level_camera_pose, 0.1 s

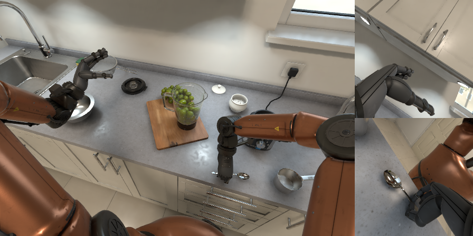R 180 661 282, 1 100 9, -13 9 -99, 0, tips 14 30 90, 16 45 91, 6 37 53, -8 35 47. L -224 309 496, 94 -14 31, 34 34 -88, 81, tips 13 10 103, 18 -89 104, 3 -89 105, -11 -90 102. Camera 659, 0 76 66, 100 0 0
R545665320501600509487509401000t500500500i500500500m500500500r500500500 L444577374594486531534534412081t500500500i500500500m500500500r500500500

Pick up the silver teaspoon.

R545665320501600508488508401000t501504499i501496498r500501499
